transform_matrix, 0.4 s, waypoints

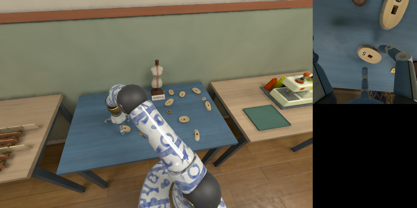R 515 298 33, 0 0 -100, -34 -94 0, 118, tips 0 -111 127, 40 22 147, -39 22 146. Base. Camera 17 139 802, 65 -10 -76, -15 -99 0
matrix: 0.942 -0.336 -0.001 0.515 -0.336 -0.942 -0.001 0.298 -0.001 0.001 -1.000 0.033; gripper: 0.118; thumb: 0.000 -0.111 0.127; index: 0.040 0.022 0.147; middle: -0.039 0.022 0.146
base: 0.000 0.000 0.000

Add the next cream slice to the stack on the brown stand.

matrix: 0.941 -0.338 0.001 0.515 -0.338 -0.941 0.000 0.298 0.000 -0.001 -1.000 0.017; index: 0.039 0.022 0.147; middle: -0.039 0.023 0.146
